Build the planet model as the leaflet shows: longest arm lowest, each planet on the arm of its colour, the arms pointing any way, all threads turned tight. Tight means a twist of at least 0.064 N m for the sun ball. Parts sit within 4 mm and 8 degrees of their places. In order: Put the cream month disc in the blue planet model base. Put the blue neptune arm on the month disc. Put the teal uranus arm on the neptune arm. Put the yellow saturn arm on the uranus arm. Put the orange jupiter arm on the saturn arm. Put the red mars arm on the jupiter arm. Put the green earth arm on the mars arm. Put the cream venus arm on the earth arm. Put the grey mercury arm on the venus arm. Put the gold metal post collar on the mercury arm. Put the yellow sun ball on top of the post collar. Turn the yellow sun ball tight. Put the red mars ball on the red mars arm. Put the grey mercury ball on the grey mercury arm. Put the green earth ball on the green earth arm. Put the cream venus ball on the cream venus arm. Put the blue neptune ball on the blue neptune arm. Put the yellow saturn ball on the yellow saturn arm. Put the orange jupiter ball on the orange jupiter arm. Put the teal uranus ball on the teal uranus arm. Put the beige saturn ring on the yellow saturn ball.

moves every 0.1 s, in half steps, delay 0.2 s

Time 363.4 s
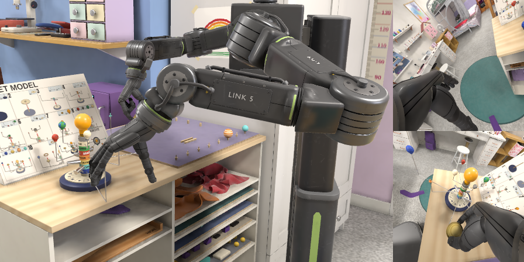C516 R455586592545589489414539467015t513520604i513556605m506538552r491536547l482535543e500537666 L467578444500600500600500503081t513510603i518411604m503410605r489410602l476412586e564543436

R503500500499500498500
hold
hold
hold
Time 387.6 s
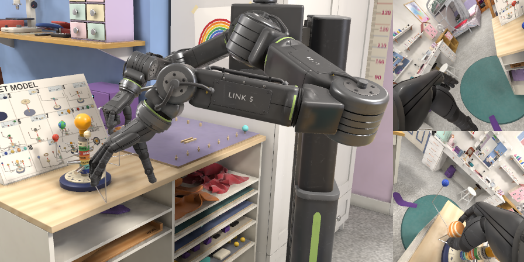C516 R447589551501600500430500428017t512519604i512558605m505537553r492536547l482535543e485555639 L467578444500600500600500503081t513510603i518411604m503410605r489410602l476412586e564543436

R501508502
Rt502512497
hold
hold
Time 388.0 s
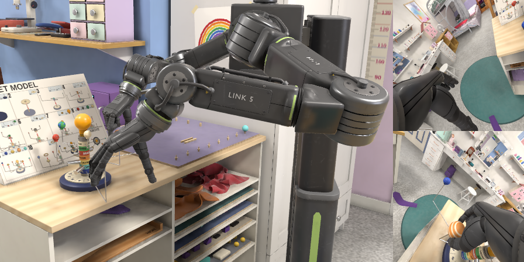C516 R447591551501600500430500428017t511519604i512558605m505537553r492536547l482535543e485556639 L467578444500600500600500503081t513510603i518411604m503410605r489410602l476412586e564543436

hold
hold
Rt502510498i502490498
Rt501504499i501496499
Rt500499500i500501500
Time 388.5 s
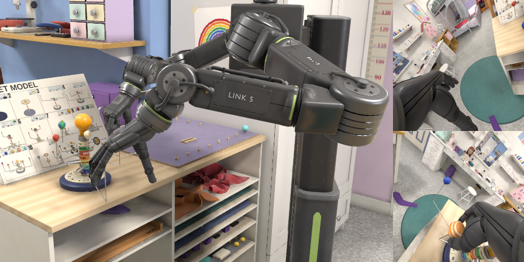C516 R447591551501600500430500428017t512519604i512558605m505537553r492536547l482535543e485556639 L467578444500600500600500503081t513510603i518411604m503410605r489410602l476412586e564543436

hold
Rt500498500i500502500
Rt500498500i500502500
Rt500496500i500503500
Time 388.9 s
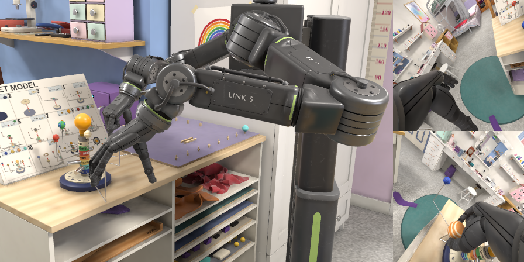C516 R447591551501600500430500428019t512517604i513560605m505537553r492536547l482535543e485556639 L467578444500600500600500503081t513510603i518411604m503410605r489410602l476412586e564543436

Rt500498500i500503500m500500502r500500501l500500501
Rm500500505r500500503
Rm500499506r500499503l500498504
R504498502t501498500i500502500m500499506r500498505l500499503
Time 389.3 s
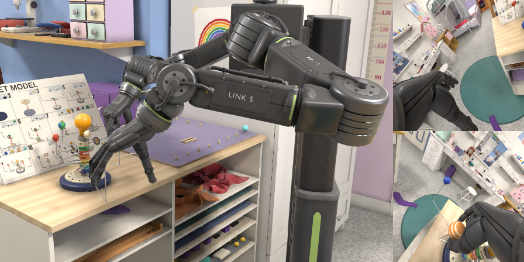C516 R447591551501600500430500428024t512514604i513563605m505537553r492536547l482535543e485556639 L467578444500600500600500503081t513510603i518411604m503410605r489410602l476412586e564543436

R504488502t501496500i500505500m500500504r500499503l501499505
R503478503m500500503r500500503
R505462509r500500502l501499502
R510452518t500499500l500500501
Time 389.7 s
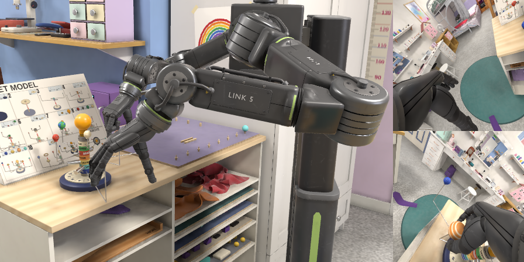C516 R447591551501600500430500428026t513513604i513566605m505536560r492534552l482534547e485556639 L467578444500600500600500503081t513510603i518411604m503410605r489410602l476412586e564543436

R520448536497498500500r500500502
R529450554t500503500i500498500r500500502l500500501e519468554
R543454573i500497500r500500501e530448576
R556458586t500508500i500492500m500500499r500500499l500500499e542442587
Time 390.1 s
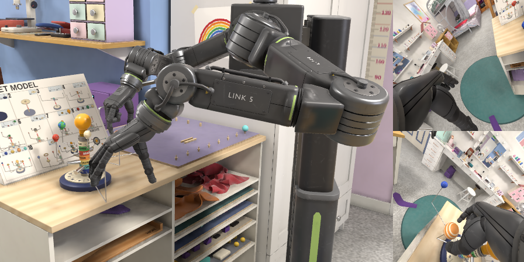C516 R448584553501600499431500428030t513510604i513569605m505536562r492534554l482533549e485553642 L467578444500600500600500503081t513510603i518411604m503410605r489410602l476412586e564543436

R561464588t499500500i500499500m500500501r499500500l500499500e552450587
R560472580502502499500t500505500i500495500m500501500l500500499e556464576
R549480561t500499500i500501500m500500501r500500501l500500501
R536486543t500499500
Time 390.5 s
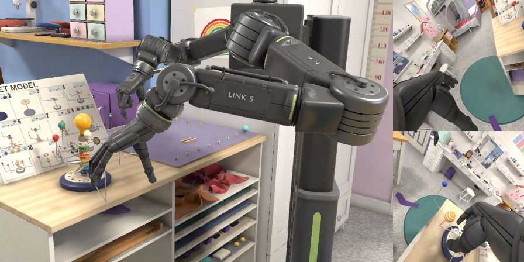C516 R455577565500600498431499428022t513515604i513563605m505536562r492534555l482533549e491545655 L467578444500600500600500503081t513510603i518411604m503410605r489410602l476412586e564543436

R522492523i500502500
hold
hold
hold
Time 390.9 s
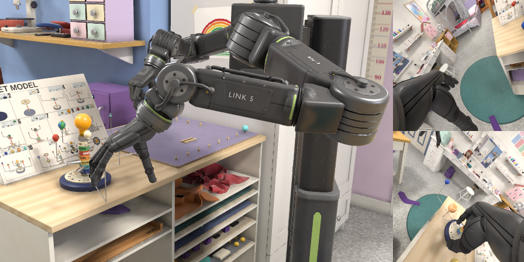C516 R462575573501600499430500428023t513514604i513564605m505536563r492534556l482533550e498542663 L467578444500600500600500503081t513510603i518411604m503410605r489410602l476412586e564543436

hold
R500498500
R496494495497500503500e499508496
R491488489492500506500e501520492
R483480483488502510500e504536489
R473470481482504515500e509552482
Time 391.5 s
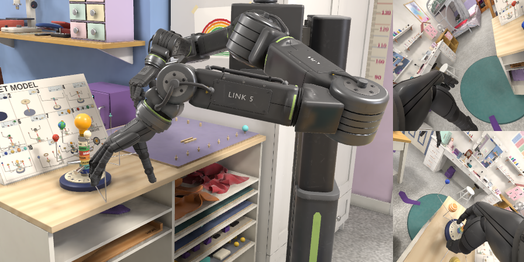C516 R462574573501600499430500428024t512514604i513564605m505536563r492534556l482533550e498542663 L467578444500600500600500503081t513510603i518411604m503410605r489410602l476412586e564543436

R463462481476508518500e513568476
R454458486471514519500e522582471
R443456501468522521500e533594465
R434456524466530521500e547604460
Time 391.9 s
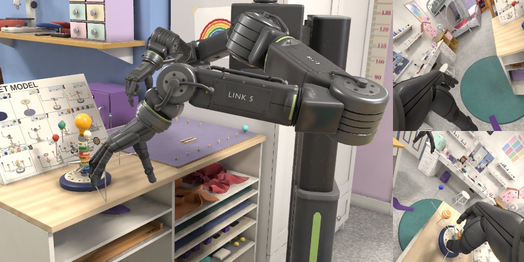C516 R458570570494599490430489430024t512514604i513565605m505536563r492534556l482533550e499549660 L467578444500600500600500503081t513510603i518411604m503410605r489410602l476412586e564543436

R427466556466542521500e564612454
R424482596467554517500e584616450
R428510639471566512500e603614445
R443544684477576504500e624608440
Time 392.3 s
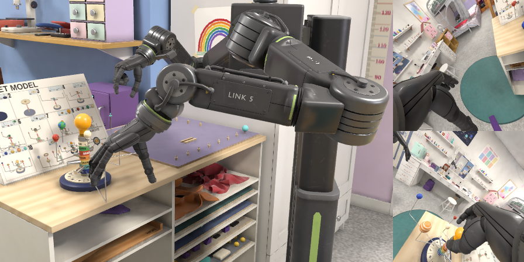C516 R447563571480595474423469444024t512514604i513565605m505536563r492534556l482533550e505565654 L467578444500600500600500504081t513510603i518411604m503410605r489410602l476412586e564543436

R471582726485586494500e642598436
R511620762494594484500e658584433
R565652785504600473500e669566431
R626672796513600463500e676544430
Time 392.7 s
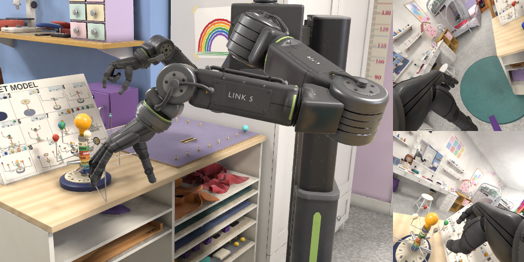C516 R436567597466589470410460482024t512514604i513565605m505536563r492534556l482533550e523582645 L467578444500600500600500503081t513510603i518411604m503410605r489410602l476412586e564543436

R689678796523602452500e679522430
R746668787530600443500e675502431
R793642761534596438500e667484435
R821606726536588434500e654468438
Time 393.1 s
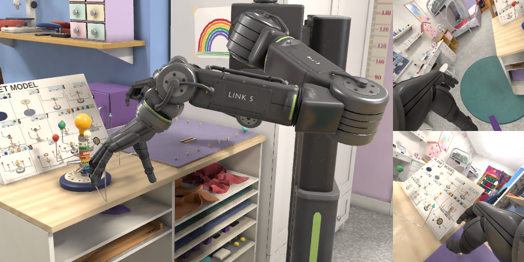C516 R451592643471595490408476532024t513514604i513565605m505536563r492534556l482533550e551591634 L467578444500600500600500503081t513510603i518411604m503410605r489410602l476412586e564543436

R829566689536578434500e638458444
R816530649535568436500e618452451
R784500614532558442500e597452457
R739482582527546448500
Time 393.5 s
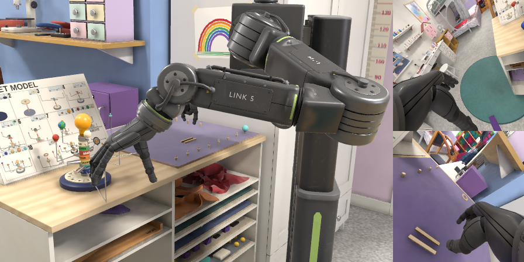C516 R500612683505599513430495571024t513514604i513565605m505536563r492534556l482533550e577587624 L467578444500600500600500503081t513510603i518411604m503410605r489410602l476412586e564543436

R683474555521534459500
R622476533515522472500
R567484517
R529492507
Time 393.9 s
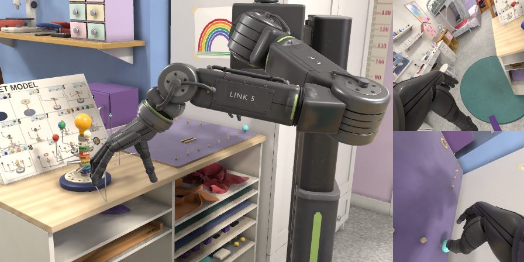C516 R542611698537590521451500587024t513514604i513565605m505536563r492534556l482533550e591579618 L468578444500600500600500503081t513510603i518411604m503410605r489410602l476412586e564543436

hold
R501500502500502497500
hold
hold
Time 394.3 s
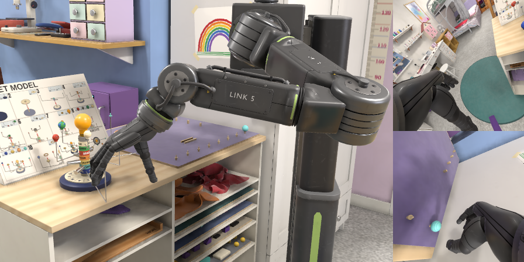C516 R551609700544587522456500590024t513514604i513565605m505536563r492534556l482533550e594578617 L468578444500600500600500503081t513510603i518411604m503410605r489410602l476412586e564543436

R502506506500500500500
R505514509501498502500
R509522516
R509528524500500500500
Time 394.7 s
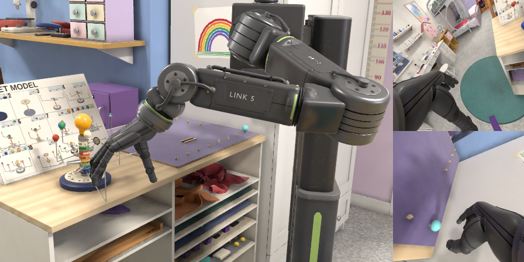C516 R551609701545587522456500590024t513514604i513565605m505536563r492534556l482533550e594578617 L468578444500600500600500503081t513510603i518411604m503410605r489410602l476412586e564543436

R507524523
R504518520499502498500
hold
hold
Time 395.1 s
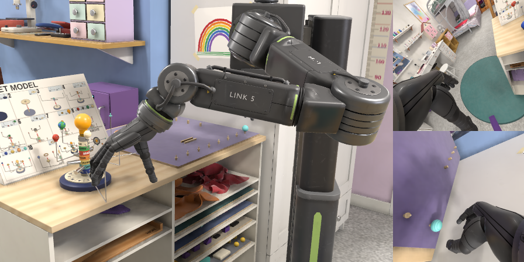C516 R553613704545587522456500590024t513514604i513565605m505536563r492534556l482533550e593578618 L468578444500600500600500503081t513510603i518411604m503410605r489410602l476412586e564543436

R498502501
hold
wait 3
R497502500
hold
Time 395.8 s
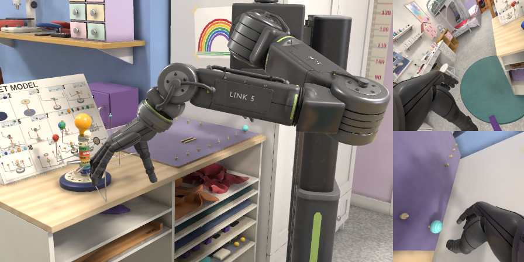C516 R553614705545586522457500590024t513514604i513565605m505536563r492534556l482533550e593578619 L468578444500600500600500503081t513510603i518411604m503410605r489410602l476412586e564543436

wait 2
R495512494500498500500
R490524488500496500500
R486538483500494500500
R484542484500492500500t500503500i500497500
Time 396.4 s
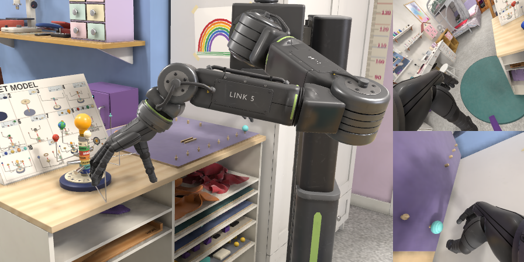C516 R553615705545586522456500590024t513514604i513565605m505536563r492534556l482533550e592579618 L468578444500600500600500503081t513510603i518411604m503410605r489410602l476412586e564543436

R487540488t500505500i500495500e499504490
R491532492t500505500e503498497
R495522497t500505500i500495500e504496502
Rt500504500i500495500e503496503
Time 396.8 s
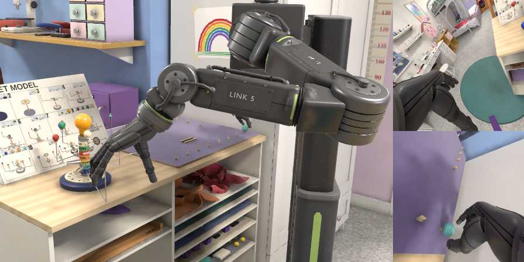C516 R550621702545586523453500588021t513516604i513562605m505536563r492534556l482533550e591580616 L468578444500600500600500503081t513510603i518411604m503410605r489410602l476412586e564543436

Rt500504500i500495500
Rt500504500i500495500
Rt500501500i500499500
Rt501505499i501494499m500500499r500500499l500500499
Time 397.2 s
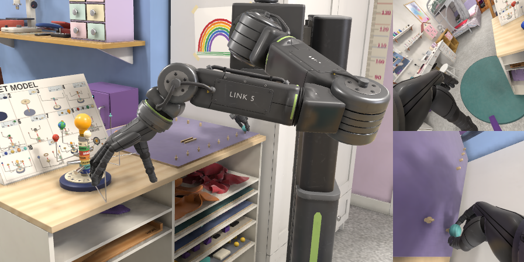C516 R550624702544587524453500588014t513521605i513557605m505536563r492534556l482533550e592579616 L468578444500600500600500503081t513510603i518411604m503410605r489410602l476412586e564543436

Rt501510497i501489497m500500497r500500497l501500498
Rt501513496i502486495
Ri502487496m500500497l501500498
Rt501514497i502486496m500500497r500500498l500500498
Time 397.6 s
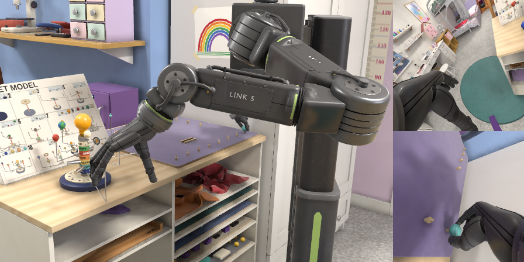C516 R550624702544587524453500588012t513522604i513556606m505536561r492534555l482533549e592579616 L468578444500600500600500503081t513510603i518411604m503410605r489410602l476412586e564543436

R500494500r500500498
R499484498m500500497r500500498l500500498
R491472495500494500500t501514496r500500498
R474462488500484500500
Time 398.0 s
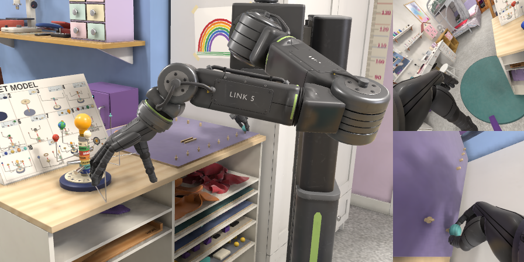C516 R550623702544587523453500588011t513522604i513555605m505536558r492534552l482533547e592579616 L468578444500600500600500503081t513510603i518411604m503410605r489410602l476412586e564543436

R449460477500472500500m500500498r500500498l500501498
R422460466500462500500
R399464454500456500500
R385468448500452500500m500501498r500501498l500501499
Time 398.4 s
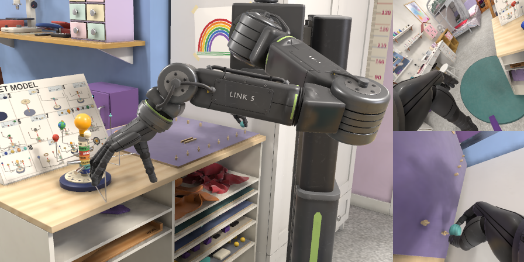C516 R546618700543586527447500585011t513523604i513555605m505536556r492534550l482533545e594577617 L468578444500600500600500503081t513510603i518411604m503410605r489410602l476412586e564543436

R379472443498452501500
R376472442498452501500
R377474441498452501500e477502553
R379474443498450501500r499501499l500500499e472502560
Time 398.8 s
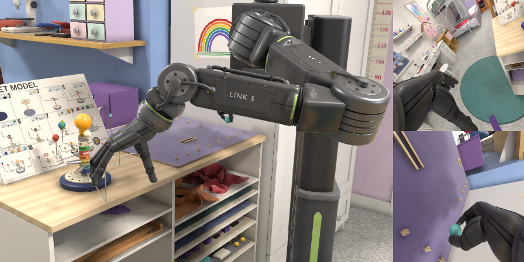C516 R529613693535586537427500568011t513523604i513555605m505537553r492535548l482535544e593577621 L468578444500600500600500503081t513510603i518411604m503410605r489410602l476412586e564543436

R380472441498450501500
R382472440498450501500
R380470439498452501500
R379470437498452501500
